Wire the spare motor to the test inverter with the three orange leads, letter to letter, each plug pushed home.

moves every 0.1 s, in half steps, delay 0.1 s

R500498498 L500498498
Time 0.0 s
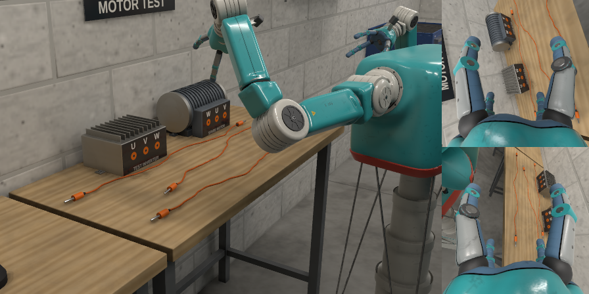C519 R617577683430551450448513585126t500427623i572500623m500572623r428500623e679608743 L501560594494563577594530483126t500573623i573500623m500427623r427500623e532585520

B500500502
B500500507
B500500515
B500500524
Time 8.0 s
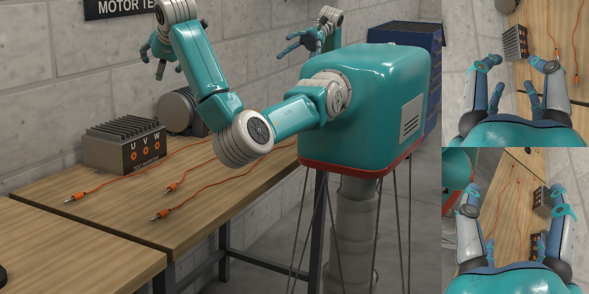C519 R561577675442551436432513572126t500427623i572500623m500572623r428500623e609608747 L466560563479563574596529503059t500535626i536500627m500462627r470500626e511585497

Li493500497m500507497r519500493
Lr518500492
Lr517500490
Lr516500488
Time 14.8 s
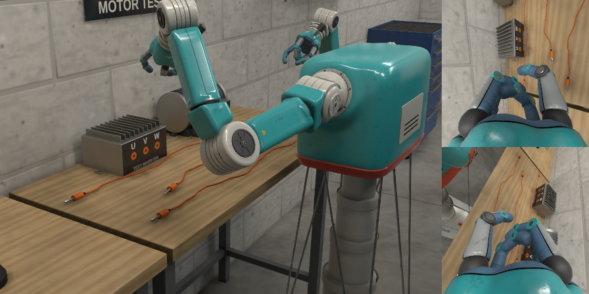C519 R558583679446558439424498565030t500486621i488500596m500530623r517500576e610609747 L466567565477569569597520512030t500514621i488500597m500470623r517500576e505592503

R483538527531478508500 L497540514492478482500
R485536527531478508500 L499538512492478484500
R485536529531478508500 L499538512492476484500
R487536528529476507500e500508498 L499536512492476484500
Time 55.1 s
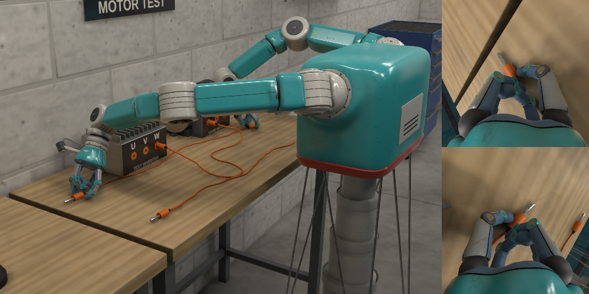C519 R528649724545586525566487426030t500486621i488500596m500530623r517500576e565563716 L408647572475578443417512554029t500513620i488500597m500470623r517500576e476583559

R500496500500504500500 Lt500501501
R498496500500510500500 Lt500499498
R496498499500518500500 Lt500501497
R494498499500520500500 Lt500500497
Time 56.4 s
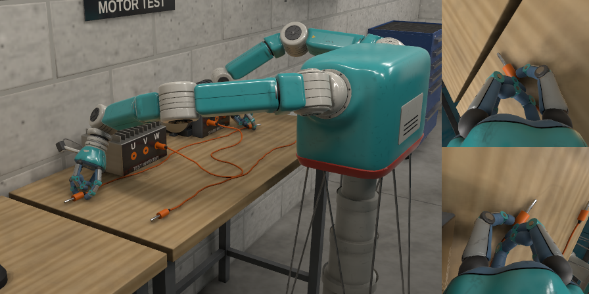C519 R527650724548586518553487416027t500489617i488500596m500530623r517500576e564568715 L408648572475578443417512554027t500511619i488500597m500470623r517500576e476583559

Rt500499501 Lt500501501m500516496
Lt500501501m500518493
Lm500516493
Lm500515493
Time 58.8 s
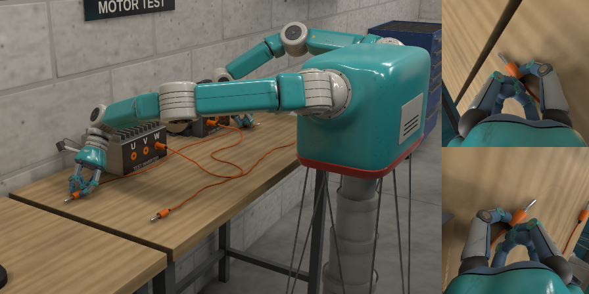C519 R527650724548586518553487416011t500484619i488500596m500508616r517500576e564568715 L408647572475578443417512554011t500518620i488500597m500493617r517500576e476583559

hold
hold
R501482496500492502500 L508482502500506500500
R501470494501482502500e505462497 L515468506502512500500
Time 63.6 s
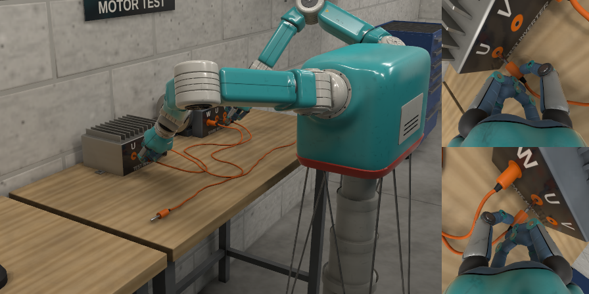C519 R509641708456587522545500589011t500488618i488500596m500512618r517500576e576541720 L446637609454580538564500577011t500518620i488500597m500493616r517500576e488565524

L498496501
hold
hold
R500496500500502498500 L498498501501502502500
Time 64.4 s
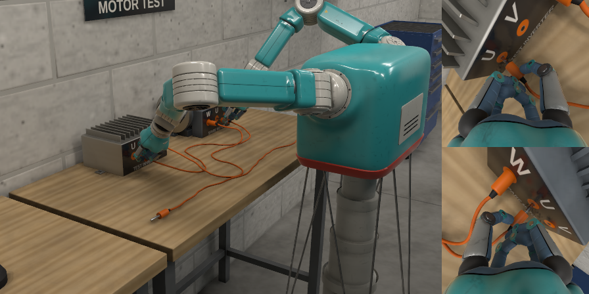C519 R507641709458588523548500588011t500488617i488500596m500512618r517500576e575541718 L444638610454580539565500576011t500519620i488500597m500494616r517500576e487565526

R491496504500500500500e489486470 L489496501
R489498503e488486466 L490496508
R486498505e487484462 L491496512
R487498509e487486462 L490496508
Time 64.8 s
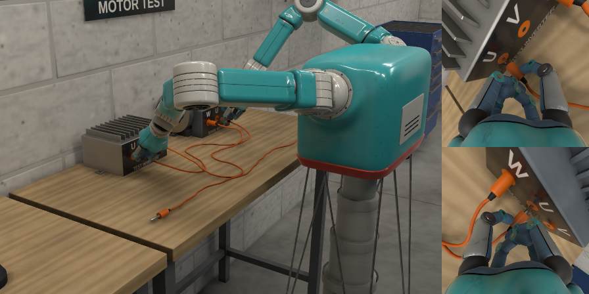C519 R506641709458588523548500588011t500488617i488500596m500512618r517500576e573539713 L443637611454580539565500576012t500519620i488500597m500494616r517500576e487565526

R489496512t500504497e489486462 L489496503
R487498509t500504496e487490460
R491496504t500503496e487492460 L495496503
Rt500506495e491496471
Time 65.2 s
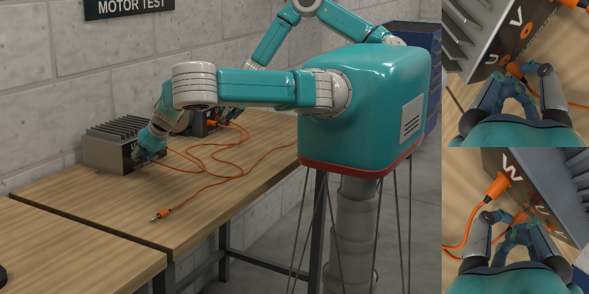C519 R505641710459588523548500588011t500485617i488500596m500510617r517500576e570535703 L442638611454580539565500576011t500519620i488500597m500494616r517500576e486566527

R491498502t500509494
Rt500512492
hold
hold
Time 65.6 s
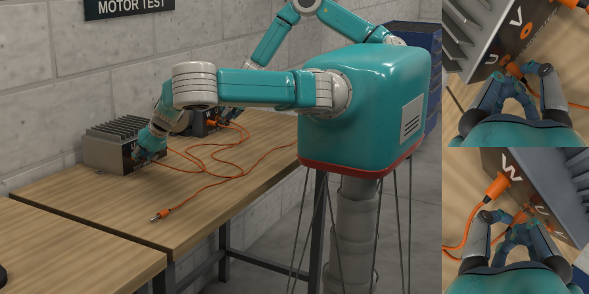C519 R505641710459588523548500588011t500486616i488500596m500510616r517500576e570535701 L442638611454580539565500576011t500519620i488500597m500494616r517500576e486566527

Lt500513500m500491500
Lt500505498
Rt500505501 Lt500511498m500491499
R493496502t500509498 Lt500498497m500486504
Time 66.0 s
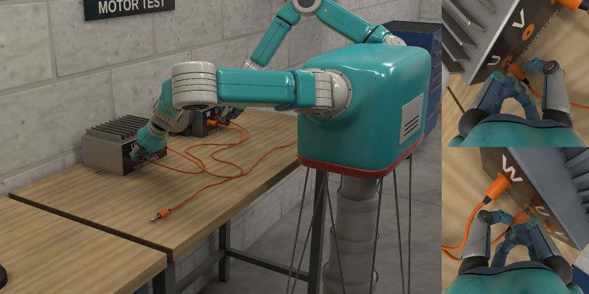C519 R505641710459588523548500588011t500486616i488500596m500510617r517500576e570535701 L441637611454579540565500576023t500525619i488500597m500488615r517500576e486565527

Rt500514496 Lt500496499m500488506
Rt500518490 Lm500494505
Lt500497501m500498504
Rt500514491 Lt500500501m500499503
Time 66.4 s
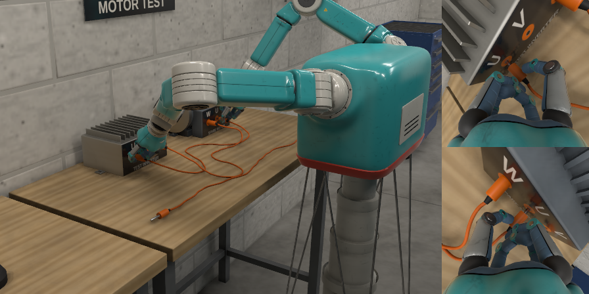C519 R505640709458588522548500588010t500488618i488500596m500512617r517500576e570534701 L441637611454579540565500576031t500522618i488500597m500478621r517500576e486566527

Lt500501502
L500498502
Lt500501502
Lt500501502
Lt500502501
hold
L498500501
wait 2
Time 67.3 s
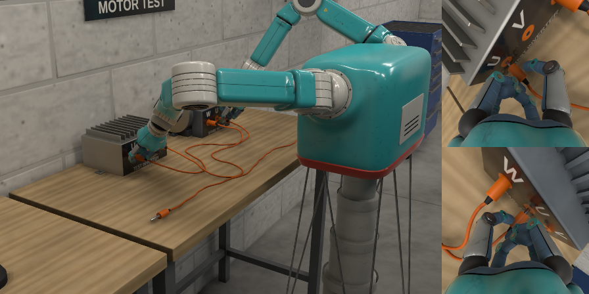C519 R505640709458588522548500588010t500489618i488500596m500512618r517500576e570534701 L441637612454579540565500576036t500525621i488500597m500476623r517500576e486566527

hold
Rt500484500m500508499
Rt500486500m500509499
Rt500486500m500512502
Rt500493499m500515505
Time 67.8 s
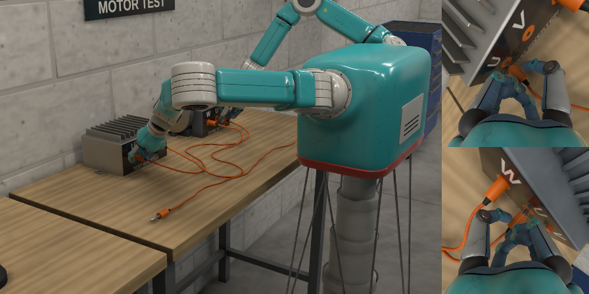C519 R504641710458588523548500588027t500477618i488500596m500518616r517500576e570535701 L441638612454580540565500576036t500525621i488500597m500476623r517500576e486566527

Rt500500501m500505504
Rt500503501m500500503
Rt500504501m500497503
Rt500502501
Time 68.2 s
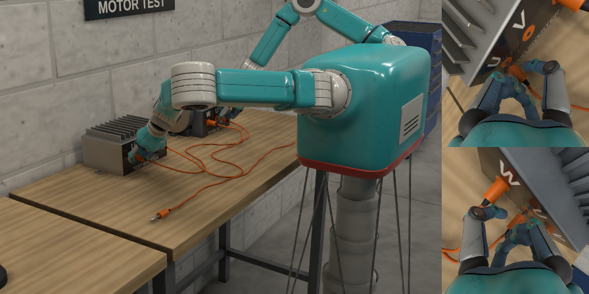C519 R504641710458588523548500588036t500476618i488500596m500525621r517500576e570535701 L441637612454579540565500576036t500525621i488500597m500476623r517500576e486566527

hold
Rt500500502
Rt500499502m500499500
hold
R502496499t500498501 L502498499500498500500
R513496497503504503500 L512498495500490500500
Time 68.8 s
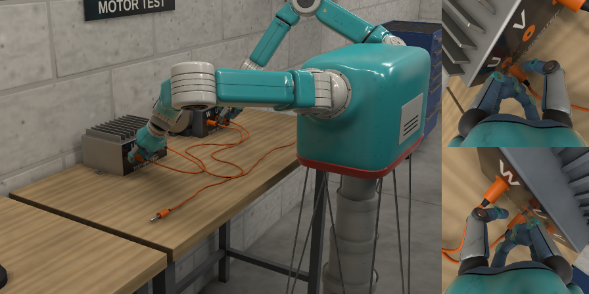C519 R504641710458588523548500588034t500476621i488500596m500523623r517500576e570535701 L441637612454579539565500576036t500525621i488500597m500476623r517500576e486566527

R522496493505506505500 L523498489500480500500
R523496489504506507500 L524496487501478502500
R518496492502506507500e507496514 L519496490501484502500
R509496496e504500516 L509498496500492500500
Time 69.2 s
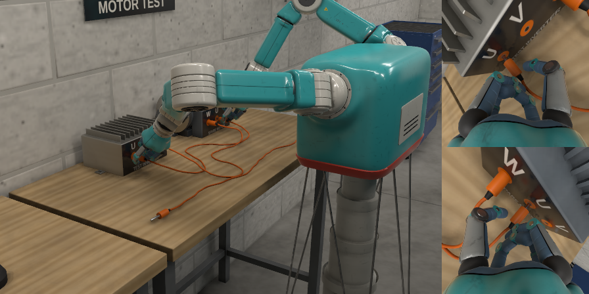C519 R507640709456586527551499586035t500475621i488500596m500523623r517500576e570533698 L444638610449579534556500583036t500525621i488500597m500476623r517500576e486566527

hold
R502498499
hold
hold
hold
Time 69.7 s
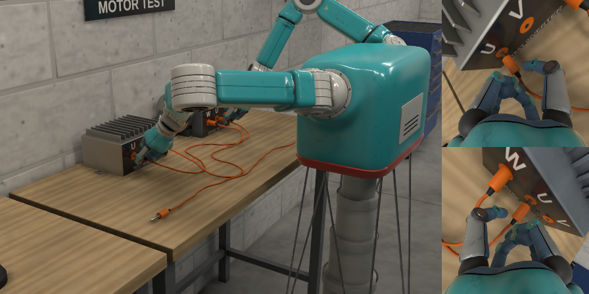C519 R508640709455585527552500585035t500475621i488500596m500523623r517500576e571533700 L445638609448579532553500585036t500525621i488500597m500476623r517500576e486566527

L502496499
hold
L502496499
L502496499
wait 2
Lt500484500m500509501
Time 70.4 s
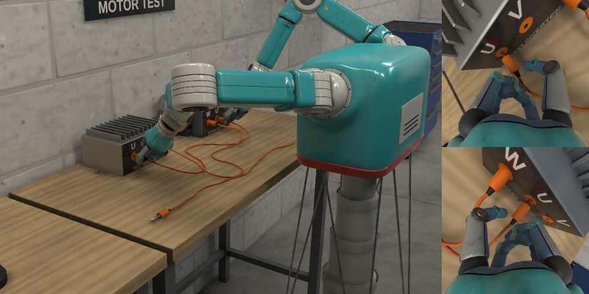C519 R508640709455585527552500585035t500475621i488500596m500523623r517500576e571533700 L446637609448579532553500585036t500525621i488500597m500476623r517500576e486566526

Lm500514497
Lt500487500m500515495
Lt500494500m500516493
Lt500489495m500514493
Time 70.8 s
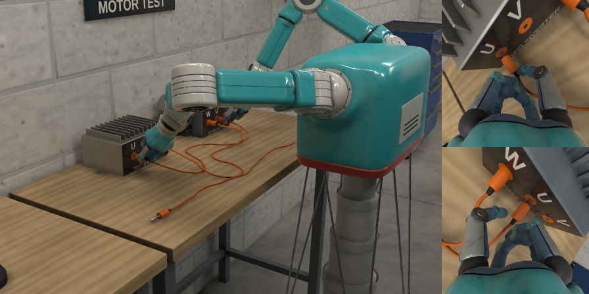C519 R508640709455585527552500585035t500475621i488500596m500523623r517500576e571533700 L446637609448579533553500585007t500512622i488500597m500491619r517500576e486566526

Lt500487491m500513494
Lt500488492m500513493
Lt500491494m500513492
Lt500492495
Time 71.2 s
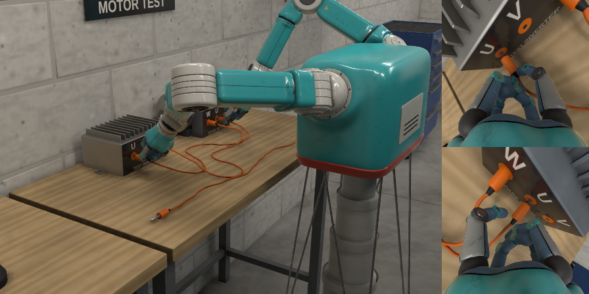C519 R508640709455585527552500585035t500475621i488500596m500523623r517500576e571533700 L446637609448579533553500585003t500512622i488500597m500496618r517500576e486566526

Lt500493495
Lt500494496
Lt500494496
Rt500510500m500492500
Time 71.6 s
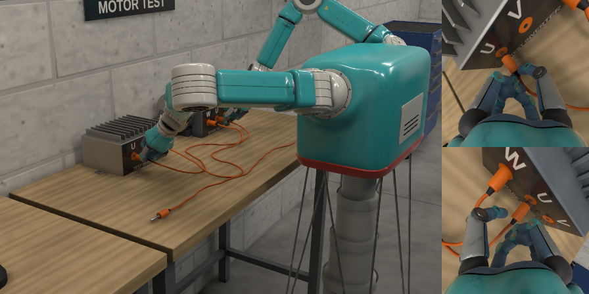C519 R508640709455585527552500585035t500475621i488500596m500523623r517500576e571533700 L446637609448579533553500585003t500514623i488500597m500498617r517500576e486566526

Rt500516500m500487498
Rm500485495
Rt500508500m500484493
Rt500509497m500485492
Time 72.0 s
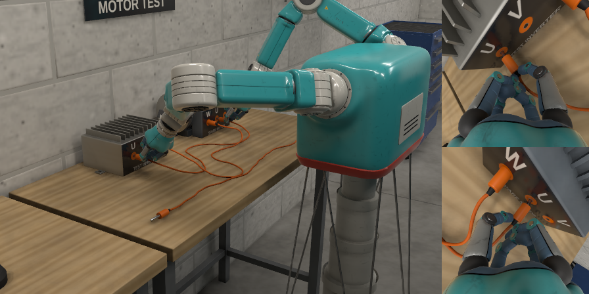C519 R508640709455585527552500585010t500487622i488500596m500511621r517500576e571533700 L446637609448579533553500585003t500515623i488500597m500498617r517500576e486566526

Rt500513492m500486493
Rm500486492
Rt500509494m500486490
Rt500507495m500485489
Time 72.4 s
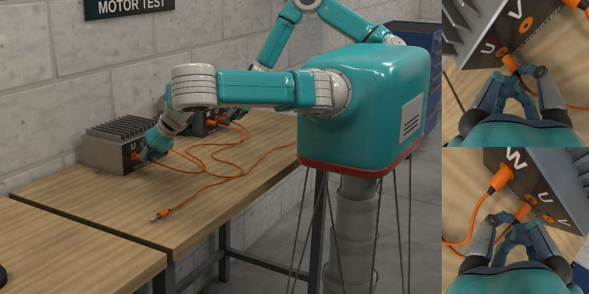C519 R508640709455585527552500585002t500489622i488500596m500505618r517500576e571533700 L446637609448579533553500585003t500515622i488500597m500498617r517500576e486566526

Rt500505496
Rt500503497
hold
hold
